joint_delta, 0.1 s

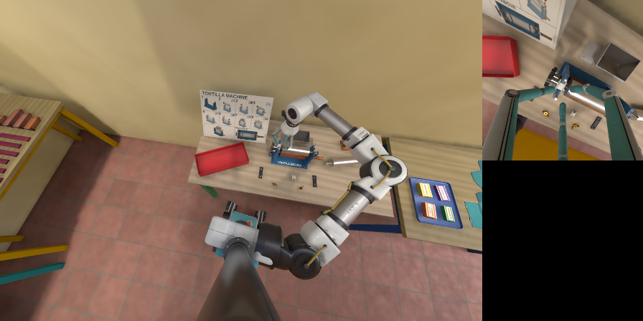R joints 112 34 -105 88 -75 86 -43, 555 -91 196, -1 0 -100, 8 -100 0, 36, tips 0 -25 200, 21 12 199, -21 13 200. Torso joints 320. Base. Camera 84 10 1019, 34 11 -93, 28 -96 0

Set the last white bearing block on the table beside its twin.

R474496493504476472491500t500500500i500500500m500500500 B500500500
